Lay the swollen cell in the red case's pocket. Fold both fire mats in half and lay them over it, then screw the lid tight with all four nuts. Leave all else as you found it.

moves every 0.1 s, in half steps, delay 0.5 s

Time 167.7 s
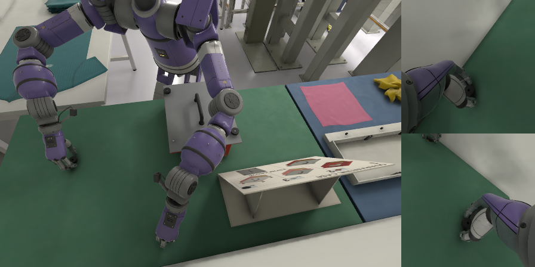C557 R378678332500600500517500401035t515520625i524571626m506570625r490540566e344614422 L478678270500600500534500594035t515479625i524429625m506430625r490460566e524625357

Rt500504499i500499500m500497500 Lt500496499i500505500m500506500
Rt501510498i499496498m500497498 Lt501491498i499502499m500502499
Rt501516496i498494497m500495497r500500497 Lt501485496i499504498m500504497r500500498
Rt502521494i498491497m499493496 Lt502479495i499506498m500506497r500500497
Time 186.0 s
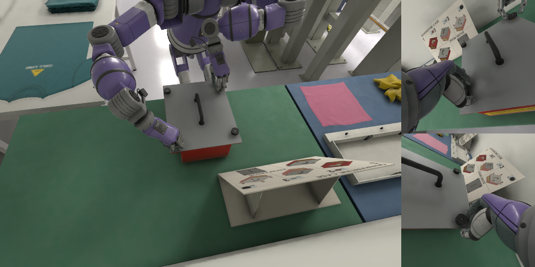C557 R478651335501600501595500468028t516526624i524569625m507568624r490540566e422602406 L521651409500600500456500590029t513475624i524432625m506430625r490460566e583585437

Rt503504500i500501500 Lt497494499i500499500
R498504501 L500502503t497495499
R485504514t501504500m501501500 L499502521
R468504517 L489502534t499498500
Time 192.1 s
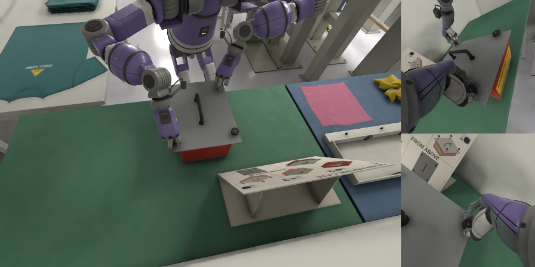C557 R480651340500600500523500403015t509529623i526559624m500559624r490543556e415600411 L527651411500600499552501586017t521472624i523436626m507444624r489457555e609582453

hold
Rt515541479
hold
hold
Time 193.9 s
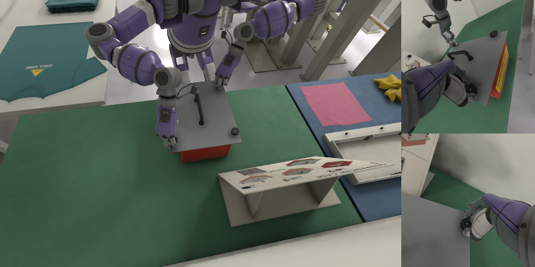C557 R478651339501600499486500401016t510529623i527561624m504559624r490543556e419601408 L527651410500600499555501584017t520472624i523436626m506444624r489457555e609582454

R500500500500500500500
hold
Rm502487493
hold
R502500499t513526491i495483494m501492496
R504500499501506502500t502505499i499497499m499498499
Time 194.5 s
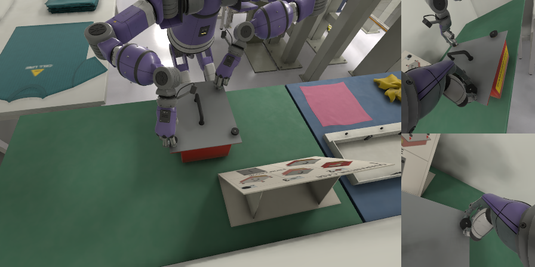C557 R478651339501600499487499401015t511530623i527562625m503557623r490543556e419601408 L527651410500600499555501584017t520472624i523436626m506444624r489457555e609582454

R506500498t499499500i500501500m499500500
R506502498503504500500t500499500i500501500m499501500
Rt502499500i500502500m499502500
R503500500500500500500t502499500i500503500m499502500
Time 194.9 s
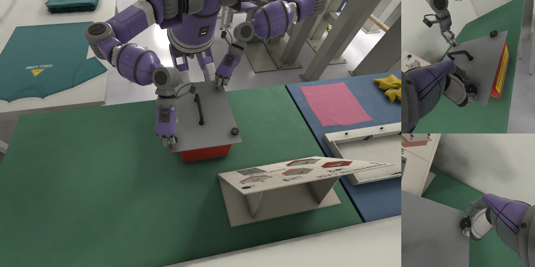C557 R478651339501600499488499401015t512530623i527562625m505557623r490543556e418601408 L527651410500600499555501584017t520472624i523436626m506444624r489457555e609582454

R503500500500492500500t503496500i500507500m500508500r500499503
R503500500500476500500t505496500i498507500m502511501r500498506
R503500500500464500500t504498501i497503500m502511501r500498507
R500500500500458500500t502500501m503504501r500499505
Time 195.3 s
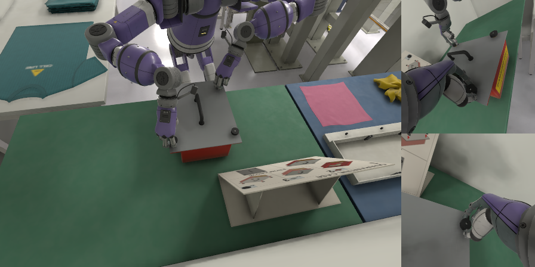C557 R478651339501600500486500401019t509527623i527563625m503558624r490543556e420601408 L527651410500600499555501584017t520472624i523436626m506444624r489457555e609582454

R500500500500458500500t501501501m502500501r500499503
R502500499500458500500t500501500r500500502
R500500500500458500500t500501500
R500502500500458500500
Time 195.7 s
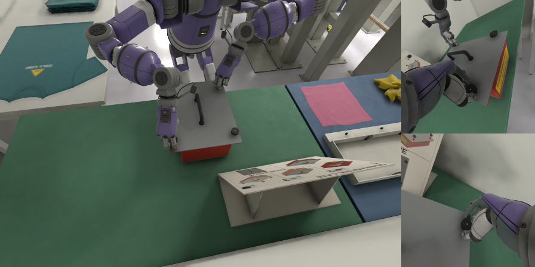C557 R479651339500600500493500400029t513523623i526569625m503566624r490542559e419601408 L527651410500600499555501584017t520472624i523436626m506444624r489457555e609582454

R500502500500458497500
R503500500500458497500
R503500500500458500500
R503500500500458500500
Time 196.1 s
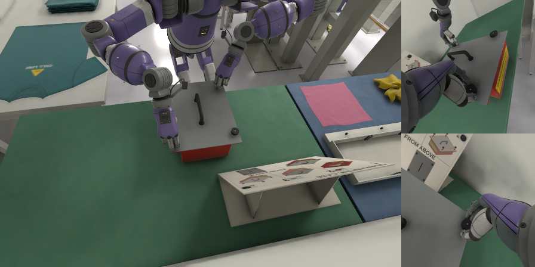C557 R479651339500600500523500403031t515524624i524570625m506570625r490540565e415600411 L527651410500600499555501584017t520472624i523436626m506444624r489457555e609582454

R502500499500458500500
R500500500500458500500
R500500500500458500500e511498489
R502500499500458500500
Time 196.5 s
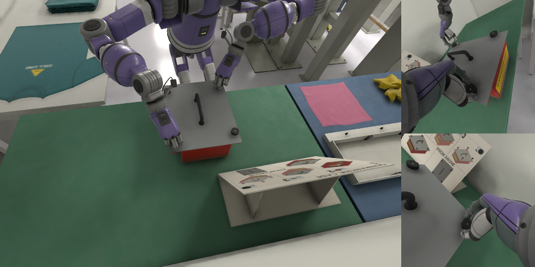C557 R479651340501600500551500414030t515524624i524570625m506569625r490541565e413600413 L527651410500600499555501584017t520472624i523436626m506444624r489457555e609582454

R503500500500458500500
R501502502500458500500
R500500500500464500500
R502500499500480500500
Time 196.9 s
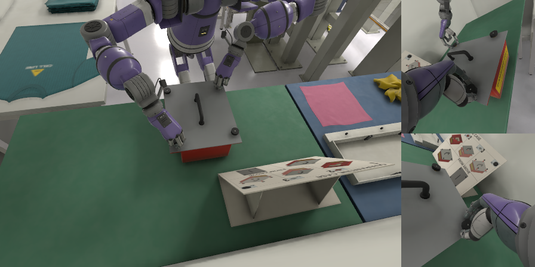C557 R480651340500600500575500434031t515524624i524570625m506570625r490541565e414601412 L527651410500600499555501584017t520472624i523436626m506444624r489457555e609582454

hold
hold
Rm500498500
R500500500498502501500t499500500i500497501m500495500
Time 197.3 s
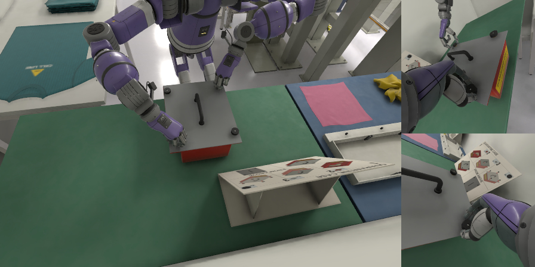C557 R480651340501600501591500459031t515524624i524569625m506570625r490541565e418602409 L527651410500600499555501584017t520472624i523436626m506444624r489457555e609582454

R500500500498504501500t499500500m500495500
R499500498500504500500t500501500i500496500m500495500
Rt500501500i500494500m500495500
R500500500500504500500i500494500m500494500
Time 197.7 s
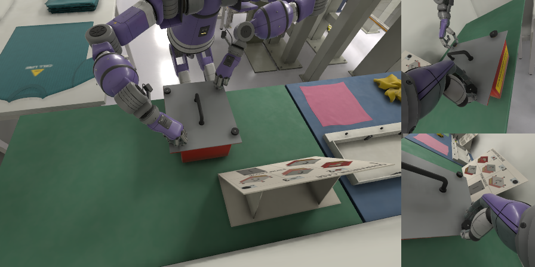C557 R480651340501600501594500467031t515523624i524569625m506569625r490541565e419602408 L527651410500600499555501584017t520472624i523436626m506444624r489457555e609582454

R500500500500516500500i500494500m500500499
R500502500500526500500i500494500
R500502500500530500500
R500502500500532500500t502518496i498492497m500489497r500500499
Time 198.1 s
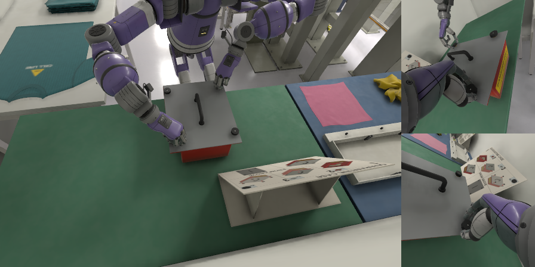C557 R480651340500600500594500465026t515523624i524566626m506564626r490541565e419602408 L527651410500600499555501584017t520472624i523436626m506444624r489457555e609582454

R500502500500532500500t504534488i496486493m499481492r500500497
R497500500500532500500t507545479i495480490m499476488
R499500498500532500500r500500497
R496500495500532500500t511542480r500500497
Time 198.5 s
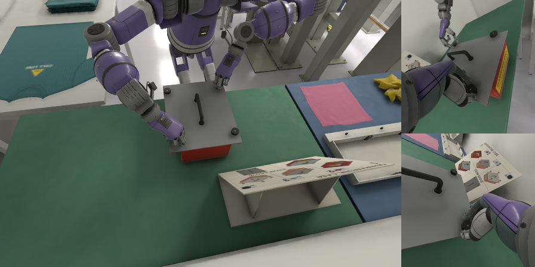C557 R480651340500600500589500454024t514523625i525559626m506564625r490541565e417602409 L527651410500600499555501584017t520472624i523436626m506444624r489457555e609582454

R492500493498534501500t515543480
R491500492498532501500r500501497
R489500493500526500500t518544480e497492502
R489500493501520502500e498490501
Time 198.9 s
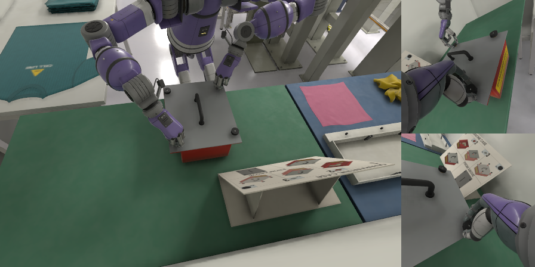C557 R481651341501600501576500435020t508526624i519558625m503563625r490541563e415601412 L527651411500600499555501584017t520472624i523435626m506444624r489457555e609582454

R489500493500516503500t521544480r500501498
R488500494500514503500
R487500493500514500500
R487500493500514500500t523544479i502483492r500501499
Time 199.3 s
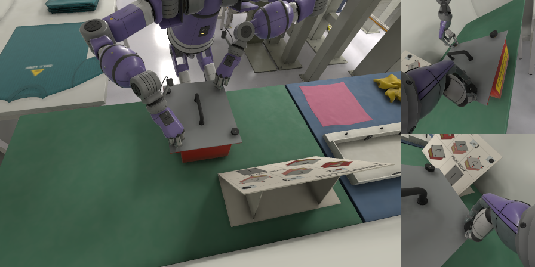C557 R482651341501600500560499420019t503526623i518556624m502563625r490542559e414600413 L527651411500600499555501584017t520472624i523435626m506443624r489457555e609582454

R487500493500514503500
R488500494500514503500t511540480i499485493
R493500498501514502500
R492500496501514502500t508539480i496489494m502475487
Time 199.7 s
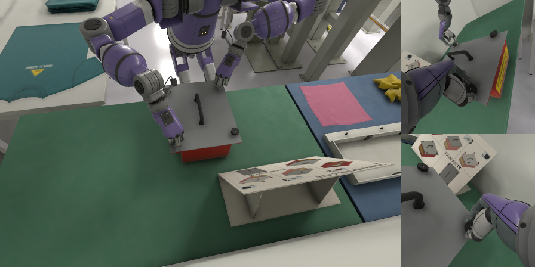C557 R482651341501600500555500416019t503525623i518556624m502563625r490543557e414599412 L527651411500600499555501584017t520472624i523435626m506443624r489457555e609582454

R491500495501514502500
R491500495500516500500
R492500496501522502500
R493500498501530502500
